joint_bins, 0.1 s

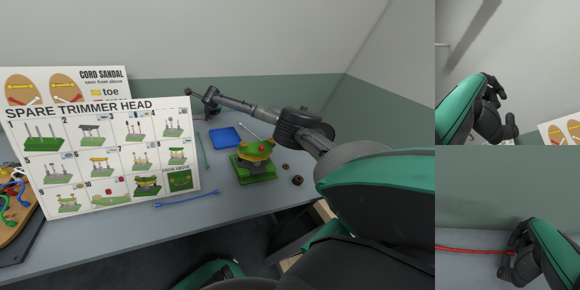R joints 76 39 -74 59 37 -62 80, 711 -357 15, 18 6 -98, 69 -72 8, 9, tips 18 30 106, 18 64 107, 6 43 74, -10 40 66, -22 40 59. L joints 100 46 -26 115 44 -96 36, 476 232 586, 76 0 -66, -66 0 -76, 15, tips 17 -25 107, 17 -68 108, 7 -43 75, -10 -40 66, -21 -39 60. Torso joints 249. Base. Head -30 38. Camera 126 -44 455, 60 -40 -70, -50 -86 6

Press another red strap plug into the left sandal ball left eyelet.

128 127 128 127 128 129 128 10 128 133 127 129 123 127 128 128 126 128 127 126 128 128 128 128 128 128 128 128 128 128 41 128 128 128 128 128 128 128 128 128 128 128 128 128 128 128 128 128 128 128 128 128
